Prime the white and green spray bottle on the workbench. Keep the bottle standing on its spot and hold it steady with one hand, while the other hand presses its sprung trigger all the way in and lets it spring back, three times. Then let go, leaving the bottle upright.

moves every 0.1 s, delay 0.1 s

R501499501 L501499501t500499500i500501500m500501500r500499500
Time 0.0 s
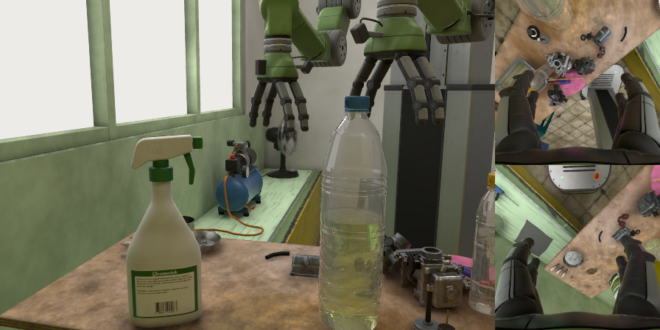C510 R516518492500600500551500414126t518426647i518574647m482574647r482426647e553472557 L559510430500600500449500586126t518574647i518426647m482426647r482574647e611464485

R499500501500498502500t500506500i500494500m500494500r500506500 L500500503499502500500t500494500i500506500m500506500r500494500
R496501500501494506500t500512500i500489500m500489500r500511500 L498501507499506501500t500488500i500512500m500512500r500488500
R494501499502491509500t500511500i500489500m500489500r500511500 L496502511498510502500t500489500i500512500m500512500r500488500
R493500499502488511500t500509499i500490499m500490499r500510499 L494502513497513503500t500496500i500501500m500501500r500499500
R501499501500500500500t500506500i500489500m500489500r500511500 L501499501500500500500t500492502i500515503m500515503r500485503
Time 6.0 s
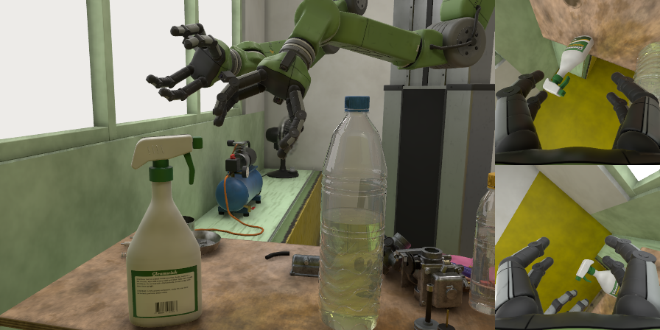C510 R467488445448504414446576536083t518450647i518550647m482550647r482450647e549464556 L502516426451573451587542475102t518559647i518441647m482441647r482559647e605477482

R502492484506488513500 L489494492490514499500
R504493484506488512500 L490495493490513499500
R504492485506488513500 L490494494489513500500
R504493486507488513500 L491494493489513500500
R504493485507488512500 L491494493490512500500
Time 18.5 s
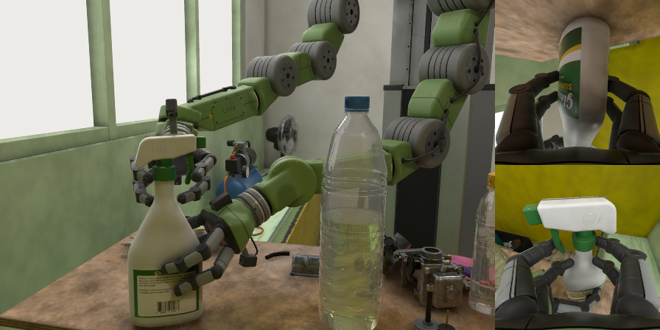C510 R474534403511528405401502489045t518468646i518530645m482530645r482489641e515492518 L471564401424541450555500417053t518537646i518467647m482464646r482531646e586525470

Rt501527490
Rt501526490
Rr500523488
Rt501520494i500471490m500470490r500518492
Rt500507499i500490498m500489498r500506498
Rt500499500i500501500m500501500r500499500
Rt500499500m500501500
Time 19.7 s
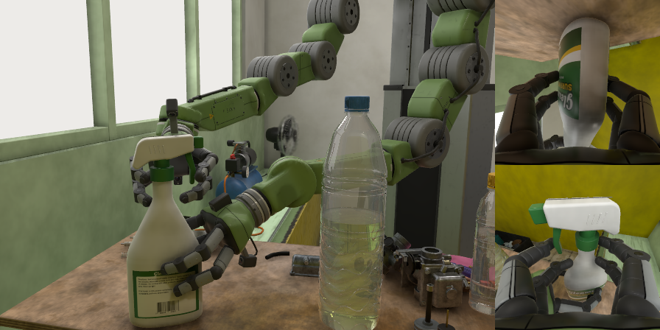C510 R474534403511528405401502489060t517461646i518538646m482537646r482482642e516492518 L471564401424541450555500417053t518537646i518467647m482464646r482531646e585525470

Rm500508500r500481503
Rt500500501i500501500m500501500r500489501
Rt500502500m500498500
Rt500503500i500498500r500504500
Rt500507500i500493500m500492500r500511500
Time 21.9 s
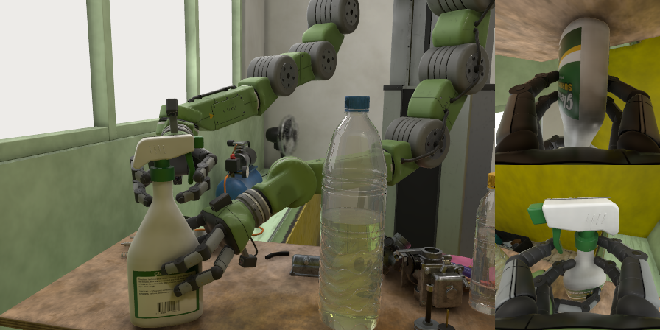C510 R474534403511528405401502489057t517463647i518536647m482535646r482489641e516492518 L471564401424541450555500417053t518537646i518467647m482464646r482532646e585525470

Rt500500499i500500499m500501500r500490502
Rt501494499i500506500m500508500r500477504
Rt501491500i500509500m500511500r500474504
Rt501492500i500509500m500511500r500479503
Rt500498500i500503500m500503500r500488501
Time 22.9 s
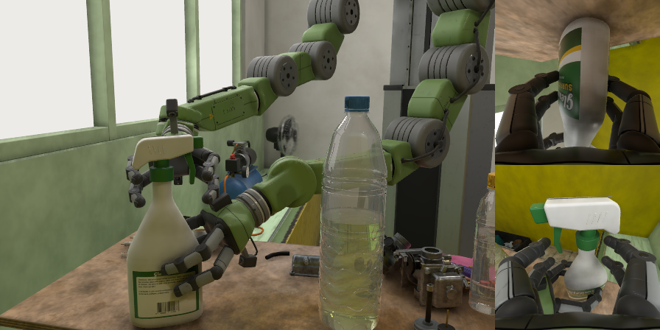C510 R474534403511528405401502489084t518450646i518550646m482550646r482451647e516492518 L471564401424541450555500417055t518538646i518466647m482463647r482533647e585525470

Ri500502500 Lt500501500i500499500m500499500r500501500
Lt500502500i500498500m500498500r500501500
Lt500505500i500493500m500495500r500507500
Lt500511500i500486500m500489500r500516500
Lt500512500i500485500m500488500r500516500
Lt500507500i500490500m500492500
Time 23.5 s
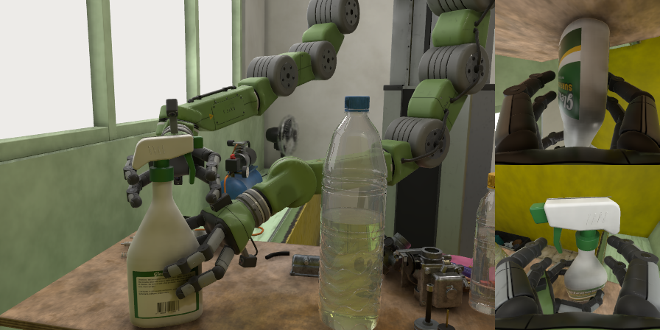C510 R474534403511528405401502489090t518447646i518553646m482553646r482447647e516492518 L471564401424541450555500417075t518547646i518456647m482454647r482544647e585525470

hold
hold
R501498503t500499500i500502500m500502500r500498500 L501498502t500501500i500498500m500498500r500502500
R500496508t500498500m500503500r500497500 L506496505t500507500i500493500m500493500r500507500
R499494516i500502500m500502500 L512492509t500508500i500492500m500492500r500508500
R499489527 L521486514
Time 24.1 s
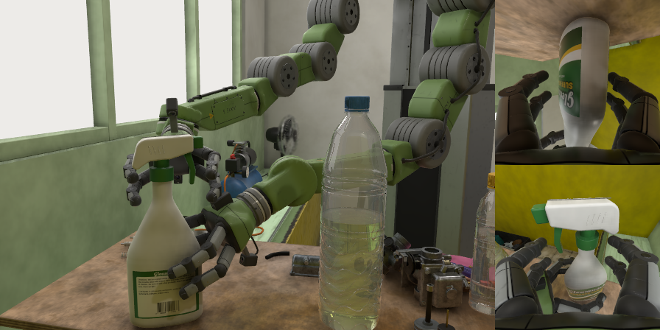C510 R474534404511528405401502489092t518446646i518554646m482554646r482446647e516492519 L472563402424541450555500417091t518554646i518447647m482447647r482553647e587526471

R498484536 L528479518t500502500
R497480539 L531476521
R497479538 L529474520
R497483529 L522478515
R498488519 L515485509
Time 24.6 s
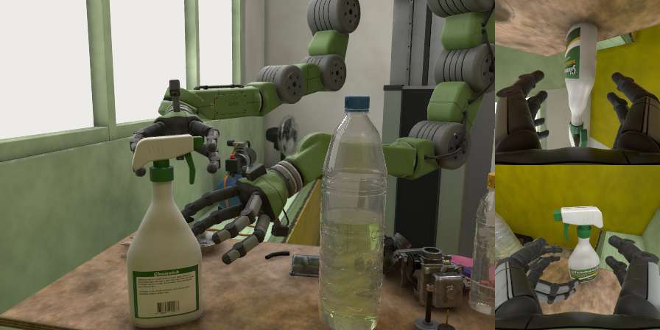C510 R472525422511528405401502489094t518445646i518555646m482555646r482445647e522497534 L486552411424541450555500417102t518559646i518441647m482441647r482559647e602528479

R499493509 L507492504
R500498503
L501500501
hold
L501499501
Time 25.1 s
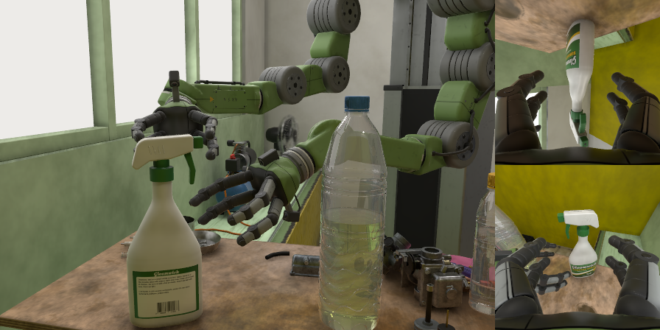C510 R471522427511528405401502489094t518445646i518555646m482555646r482445647e523497537 L490549414424541450555500417102t518559646i518441647m482441647r482559647e606528482

hold
L501499500
hold
hold
hold
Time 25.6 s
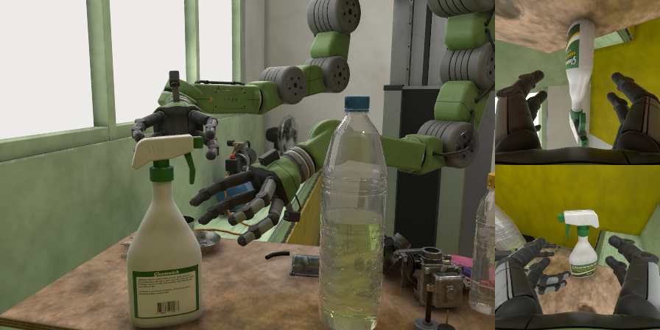C510 R471522427511528405401502489094t518445646i518555646m482555646r482445647e523497537 L490548414424541450555500417102t518559646i518441647m482441647r482559647e606528482

hold
hold
hold
hold
hold
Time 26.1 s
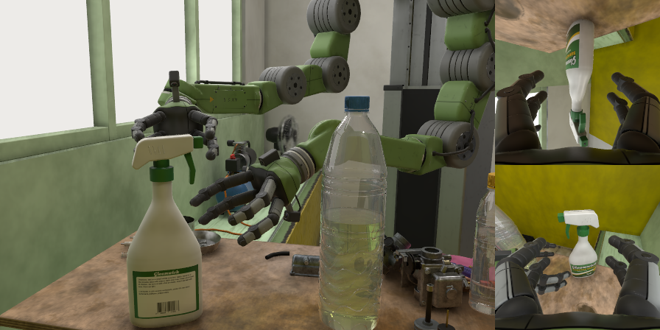C510 R471522427512528405401502489094t518445646i518555646m482555646r482445647e523497537 L490548414424541450555500417102t518559646i518441647m482441647r482559647e606528482

done
